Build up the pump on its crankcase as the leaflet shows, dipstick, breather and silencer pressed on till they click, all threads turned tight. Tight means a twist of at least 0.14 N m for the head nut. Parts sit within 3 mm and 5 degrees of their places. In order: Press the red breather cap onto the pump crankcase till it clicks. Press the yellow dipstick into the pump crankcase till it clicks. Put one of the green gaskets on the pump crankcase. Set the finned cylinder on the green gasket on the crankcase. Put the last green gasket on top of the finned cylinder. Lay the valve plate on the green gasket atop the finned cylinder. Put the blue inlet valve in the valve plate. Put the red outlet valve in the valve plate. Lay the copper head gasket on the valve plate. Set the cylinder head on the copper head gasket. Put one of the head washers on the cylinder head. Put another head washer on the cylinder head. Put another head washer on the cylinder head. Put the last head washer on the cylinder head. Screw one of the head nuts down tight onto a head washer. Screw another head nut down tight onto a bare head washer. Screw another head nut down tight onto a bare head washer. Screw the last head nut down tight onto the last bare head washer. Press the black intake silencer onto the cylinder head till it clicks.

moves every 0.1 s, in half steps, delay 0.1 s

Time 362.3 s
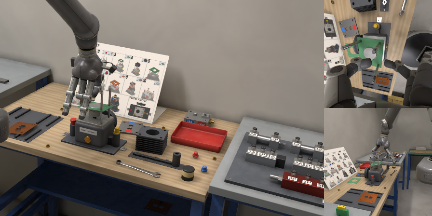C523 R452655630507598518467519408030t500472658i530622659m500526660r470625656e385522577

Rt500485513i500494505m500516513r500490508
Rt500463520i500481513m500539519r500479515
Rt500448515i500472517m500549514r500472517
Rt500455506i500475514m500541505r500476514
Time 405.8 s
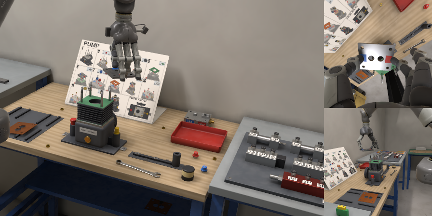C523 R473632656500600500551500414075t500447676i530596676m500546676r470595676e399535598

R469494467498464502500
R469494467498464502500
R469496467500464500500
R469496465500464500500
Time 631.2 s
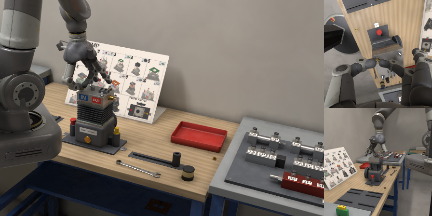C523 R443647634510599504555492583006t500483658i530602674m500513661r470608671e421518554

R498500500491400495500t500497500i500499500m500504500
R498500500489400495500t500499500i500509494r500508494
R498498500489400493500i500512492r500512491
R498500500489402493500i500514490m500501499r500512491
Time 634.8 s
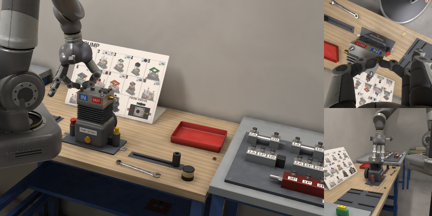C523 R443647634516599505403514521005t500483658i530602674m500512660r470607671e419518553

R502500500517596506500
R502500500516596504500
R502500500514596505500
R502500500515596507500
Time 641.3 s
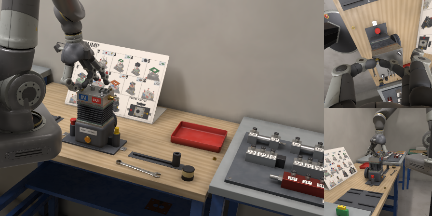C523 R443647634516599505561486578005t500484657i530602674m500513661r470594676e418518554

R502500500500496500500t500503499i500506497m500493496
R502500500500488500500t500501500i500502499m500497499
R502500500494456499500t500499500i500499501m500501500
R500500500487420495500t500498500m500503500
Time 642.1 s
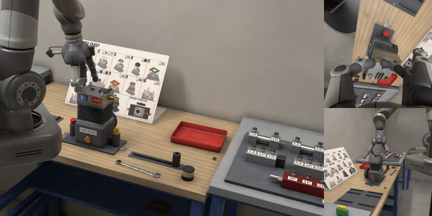C523 R443647634516599506487496599012t500481658i530602674m500516661r470595676e418518554

R500500498486404495500i500517488r500517490
R500500498483404494500i500514489r500515490
R500500498483404494500i500508493r500512491
R500500500484406496500i500506495r500510492
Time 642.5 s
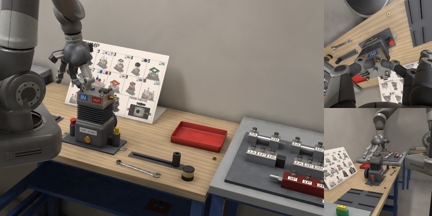C523 R443647634516599506424509564013t500481658i530620661m500517660r470616664e418518553

R498500498486406495500
R500500498485404493500r500504497
R500500498485404493500
R500500500484406496500
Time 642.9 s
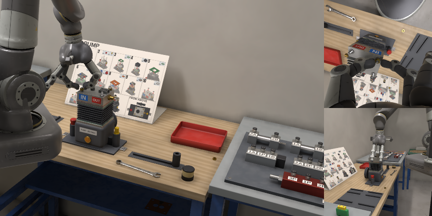C523 R443647634516599506401516496013t500481658i530625657m500517660r470625657e418518553

R502500500484406496500
R502500500485404493500
R500500498487416495500
R500498498492454497500
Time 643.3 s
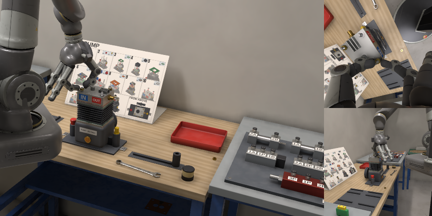C523 R443647634516599506430515430013t500481658i530625657m500517660r470625657e418518553

hold
hold
hold
R500500500500500500500t500505500m500495500
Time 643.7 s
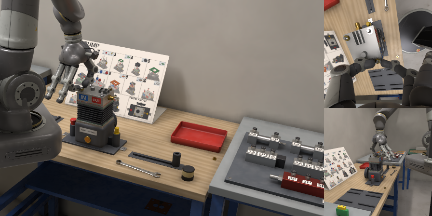C523 R443647633516599505439514422013t500481658i530625657m500517660r470625657e418518553

hold
Rm500495500
Rt500499500m500495500
Rt500501499m500497499
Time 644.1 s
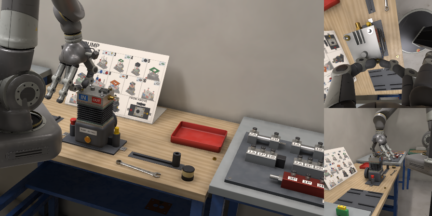C523 R443647634516599505439514422006t500483659i530625657m500513661r470625657e418518553

Rt500503498i500497502m500495497r500497503
Rt500506497i500493506m500493495r500492507
Rt500505497i500493506r500491507
R500500500502512502500t500506497i500492506m500492496r500491507
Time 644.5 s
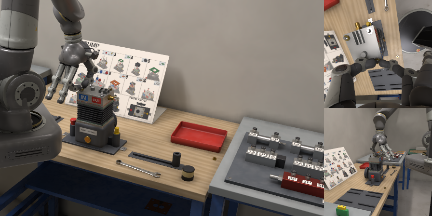C523 R443647633516599505439514422006t500483658i530619662m500512660r470618663e418518553

R500500500508548503500i500492506r500492506
R500500500514582505500i500492506r500492505
R500500502516596504500i500492505r500492505
R500500502515598507500i500492505r500493504
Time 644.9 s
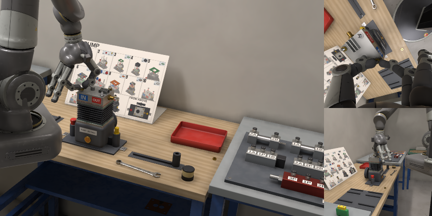C523 R443647634516599506408517464006t500483658i530609669m500512660r470608670e418518553

R500500502515596507500r500492504
R500500502516596504500i500494503r500493504
R500500502516596504500r500493503
R502500500517596506500i500495502r500494503
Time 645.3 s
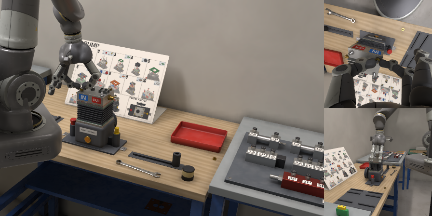C523 R443647634516599506408513537005t500483658i530601673m500512661r470599674e418518553

R502500500517596506500i500495502
R502500500514596505500i500495502
R502500500514596505500
R502500500517596506500
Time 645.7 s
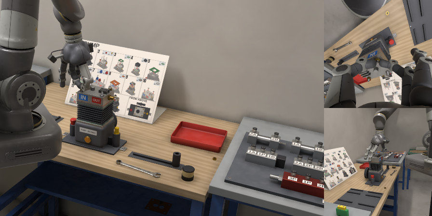C523 R443647634516599505457502590005t500484658i530596676m500513661r470595676e418518554

R502500500517596506500
R502500500517596506500
R502500500516596504500
R502500500514596505500
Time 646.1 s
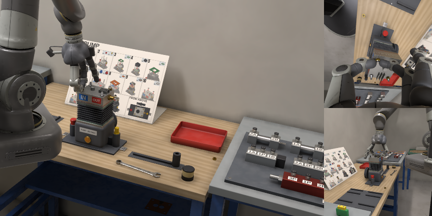C523 R443647634516599506529489595005t500484658i530595676m500513661r470595676e418518553

R502500500513578505500
R502500500506538503500m500491494r500499500
R502500500502510500500
hold
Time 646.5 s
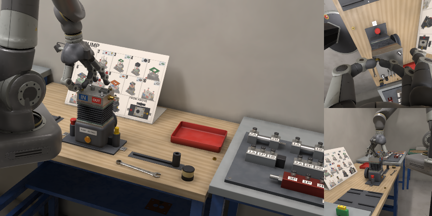C523 R443647634516599506561486578005t500484658i530595676m500513661r470594677e418518554

hold
hold
R502500500500496500500t500502499m500495497
R502500500498488500500t500501500m500499500
R502500500494456499500t500499500m500502500
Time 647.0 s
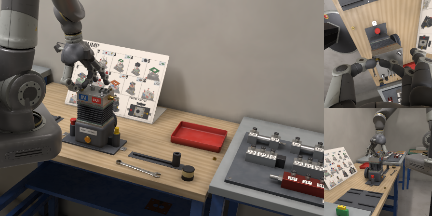C523 R443647634516599506558486580005t500484658i530595676m500513661r470594676e418518554

R500502500487420495500t500497500m500503500
R500500500485404493500t500496500m500504500
R498500500484404496500t500497500i500505497m500504500r500506497
R498500500484404496500t500499500i500516492m500502499r500516491
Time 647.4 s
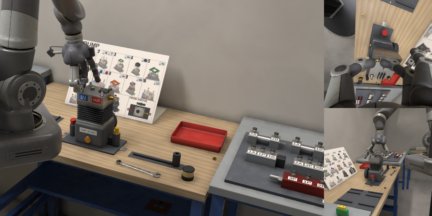C523 R443647634516599506496495600012t500481658i530596675m500516661r470595676e418518554

R500500500485404493500i500517490r500517491
R500500498485404493500i500516490r500516490
R498500498484406496500i500514489r500513491
R498500500484406496500i500511492r500512491
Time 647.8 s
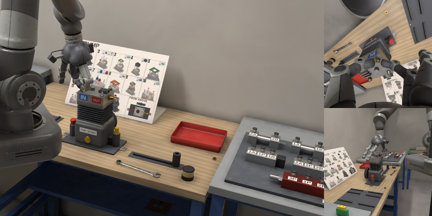C523 R443647634516599506430507571013t500480658i530617663m500517660r470616664e418518554

R500500500485404493500i500507494
R500500498485404493500i500503497r500504496
R500500498483406494500r500502498
R500500498484406496500
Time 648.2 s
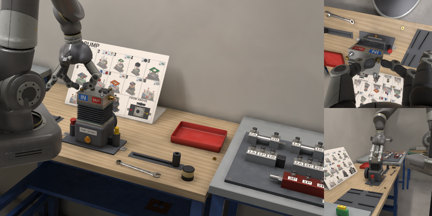C523 R443647634516599506401516505013t500481658i530620661m500517660r470624658e418518554

R500500498484404496500i500503497
R500500498485404493500i500503497
R502500500485404493500i500506495
R502498500486418495500
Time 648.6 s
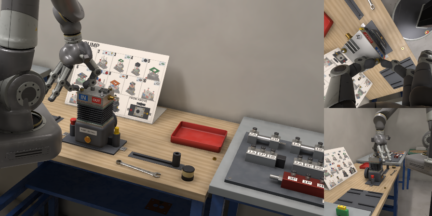C523 R443648634516599506425516436013t500481658i530619662m500517660r470625656e418518553

R500498500492454499500i500505496
R500500500498486500500i500503497
hold
hold
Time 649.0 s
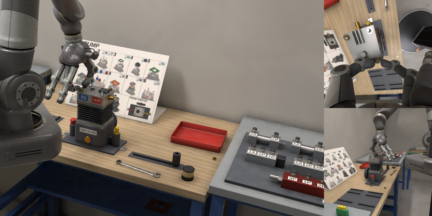C523 R443647634516599505440514421013t500481658i530624657m500517660r470625656e418518553

Rt500505500m500495500
hold
Rt500505500m500494500
Rt500499500m500494500
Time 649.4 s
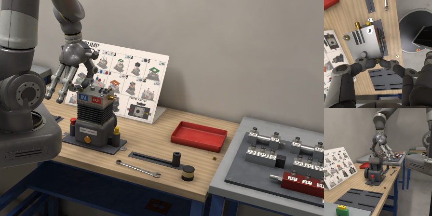C523 R443647634516599506439514422006t500483659i530625657m500513661r470625656e418518553

Rt500500499m500498499r500499501
Rt500503498i500497503m500496497r500496503
Rt500505496i500493506m500494495r500493506
Rt500506497i500493506m500493496r500492506
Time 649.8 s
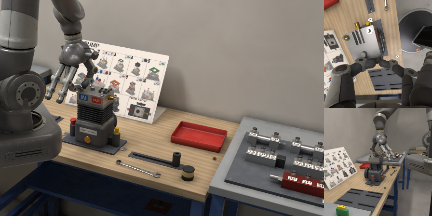C523 R443647634516599505439514422006t500483658i530622659m500512660r470621660e418518553

R500500500502512500500i500492506m500492496r500492506
R500500500508548501500i500492506r500492506
R500500500513582505500i500492506r500492505
R500500500515596507500i500492505r500492505
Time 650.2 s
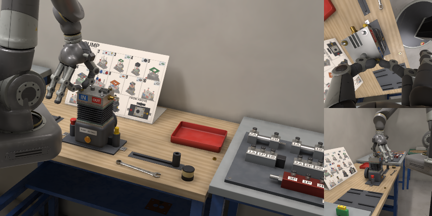C523 R443647634516599505417516447006t500483658i530612667m500512660r470611667e418518553

R500500500517596506500i500492505r500492505
R500500500516596504500i500492505r500492505
R500500502516596504500i500492505r500492505
R502500502515596507500r500491504
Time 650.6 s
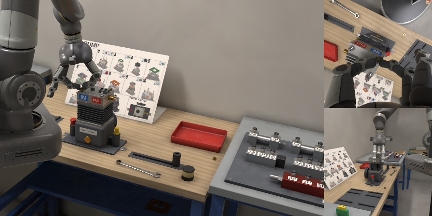C523 R443647634516599506403515519005t500483658i530603673m500512660r470601673e418518554

R502500500517596506500
R502500500516596504500
R502500500514596505500
R502500500515596507500
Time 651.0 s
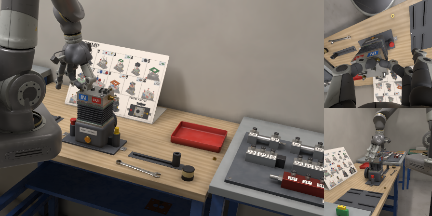C523 R443647634516599505441505580005t500484658i530599675m500513661r470595676e418518554

R502500500517596506500
R502500500516596504500
R502500500516596504500
R502500500517596506500
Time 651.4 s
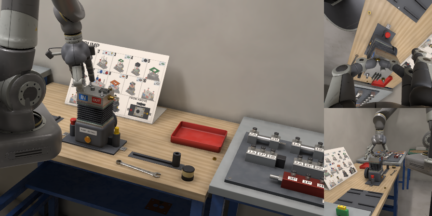C523 R443647634516599506510493599005t500484658i530599675m500513661r470595676e418518554

R502500500517596506500
R502500500513578505500
R502500500506540501500m500491494r500500501
hold
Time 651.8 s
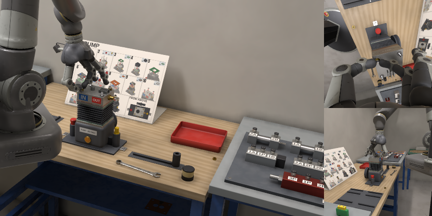C523 R443647634516599506561486578005t500484658i530599675m500513661r470595676e418518554

hold
R502500500500496500500t500503498m500492495
R502500500498488500500t500501499m500497498
R502500500494456497500t500499500m500501500
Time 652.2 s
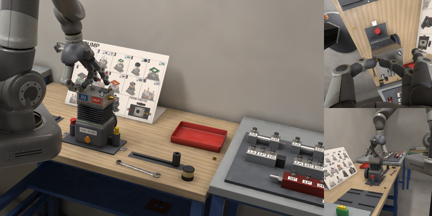C523 R443647634516599506558486580005t500484658i530599675m500512661r470595677e418518554

R500500500487420495500t500498500m500503500r500500499
R498500500484404496500t500497500m500504500
R498500500484404496500i500506497m500505500r500508496
R500500500486404495500t500499500i500514491m500503500r500519490
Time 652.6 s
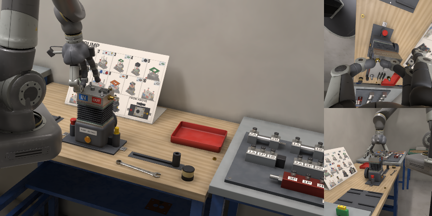C523 R443647634515599506496495600012t500481658i530601674m500516661r470597675e418518554

R500500498485404493500i500517488m500501500r500518490
R498500498483404494500i500515489m500500499r500516489
R498500500483404494500i500512491m500499499r500513490
R500500500486406495500i500508494
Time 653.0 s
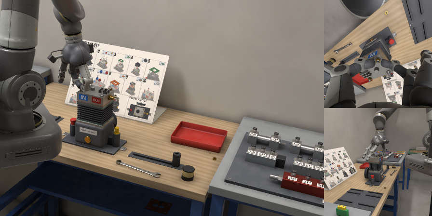C523 R443647634516599506430507571013t500481658i530620661m500517660r470619662e418518554

R500500498486404495500r500506495
R500500498483404494500
R500500498483406494500i500502498
R500500500484406496500
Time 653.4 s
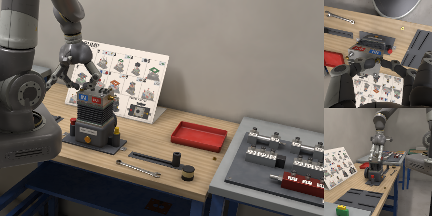C523 R443648634516599505401516505013t500481658i530623659m500517660r470624657e418518554

R500500498486404495500
R500500498486404495500
R500500498485406493500
R502500500486418495500
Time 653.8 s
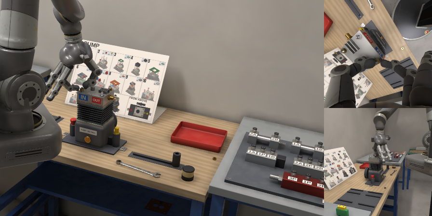C523 R443648633516599506424516436013t500481658i530623659m500517660r470624657e418518553

R502500500492454497500
R500500500498486498500
hold
hold
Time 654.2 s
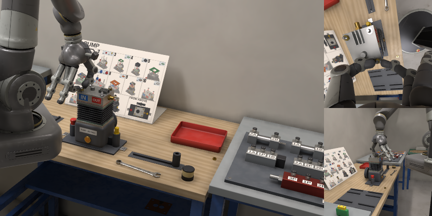C523 R443648633516599505440514421013t500481658i530623659m500517660r470624657e418518553

Rt500505500i500502498m500495500
hold
Rt500501500m500495500
Rt500499499m500495500
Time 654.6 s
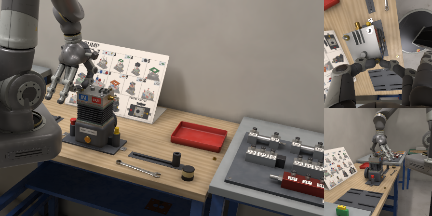C523 R443648634516599505440514422006t500483659i530622660m500513660r470624657e418518553

Rt500501499m500498499
Rt500504498i500501499m500496498r500497503
Rt500506497i500496503m500494496r500493506
Rt500506497i500493506r500493506
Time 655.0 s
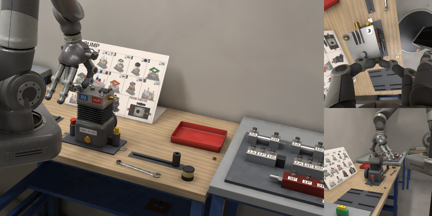C523 R443648633516599505440514422006t500482658i530619662m500512660r470622660e418518553

R500500500502512502500t500507497i500492506m500492496r500492506
R500500500508548503500i500494504r500492506
R500500500514582505500r500492506
R500500502514596505500i500494504r500492505
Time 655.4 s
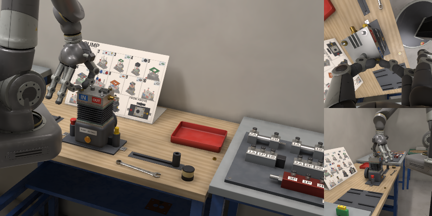C523 R443648634516599506417517447005t500483659i530610669m500512661r470612667e418518553

R500500502515596507500i500493504m500492495r500492505
R500500502517596506500
R500500500516596504500i500496502r500494504
R502500500516596504500t500505497i500496502
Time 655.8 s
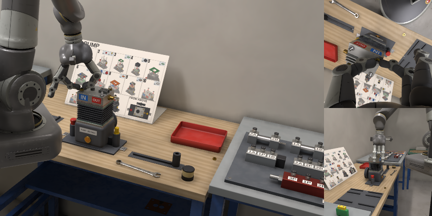C523 R443648634516599506403515519005t500484659i530603673m500512661r470604673e418518554

R502500500517596506500i500496502r500497501
R502500500515596507500i500496502r500500499
R502500502515596507500i500496502m500491495r500500499
R502500500516596504500r500496502
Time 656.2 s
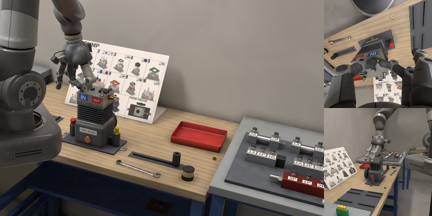C523 R443648634515599505441505581005t500484658i530598675m500513661r470601673e418518554

R502500500516596504500r500494503
R502500500515596507500
R502500500517596506500
R502500500516596504500
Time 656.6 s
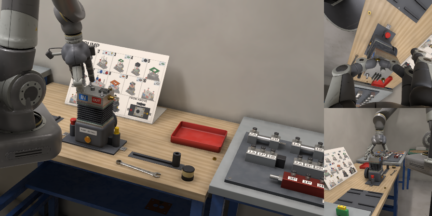C523 R443648634516599506511492599005t500484658i530597676m500513661r470595676e418518554

R502500500516596504500
R502500500513578505500
R502500500506540503500
hold
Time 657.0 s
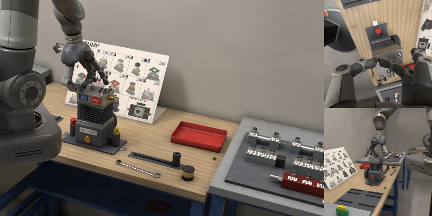C523 R443648634516599506561486578005t500484658i530597676m500513661r470595676e418518554

hold
R502500500500496500500t500503498i500499500m500492495
R502500500498488498500t500501499m500497498
R502500500494454497500t500499500i500501500m500501500
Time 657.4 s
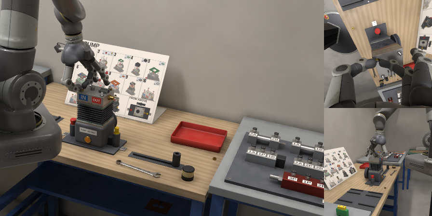C523 R443648634516599506558486580006t500483658i530596676m500512661r470595676e418518554

R500500500487420495500t500498500i500501500m500503500
R498500500486406495500t500497500m500504501
R498500500484404496500t500498500i500505497m500504500r500505497
R500500498483404494500i500515491r500517491
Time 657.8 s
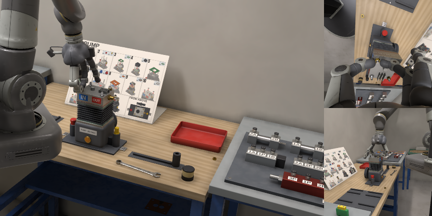C523 R443648634515599506496495600011t500481658i530598675m500516661r470596676e418518554

R500500498485404493500i500520487m500501499r500519489
R498500500486404495500i500516489r500517489
R498500500484404496500i500513490r500512491
R500500500483406494500i500508493r500510492
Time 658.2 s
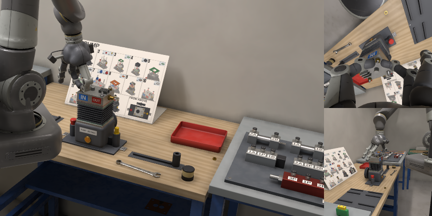C523 R443648634515599506430507571013t500481658i530619662m500517660r470618663e418518554

R500500498483406494500i500505496
R500500498484404496500i500503498r500503497
R500500498486404495500
R500500498485406493500r500502498
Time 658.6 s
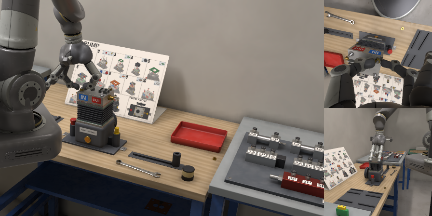C523 R443648634515599505401515505013t500481658i530625657m500517660r470622660e418518554

R500500498485406493500r500504496
R500500500484404496500
R502500500484404496500
R502500500487418495500
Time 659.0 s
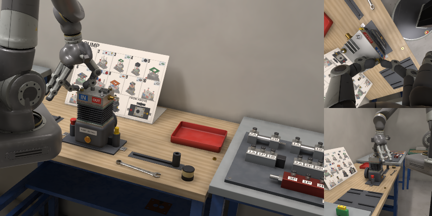C523 R443648634516599505424515436013t500481658i530625657m500517660r470622659e418518554

R500500498494454497500r500503497
R500500498498486498500
Rr500503497
hold
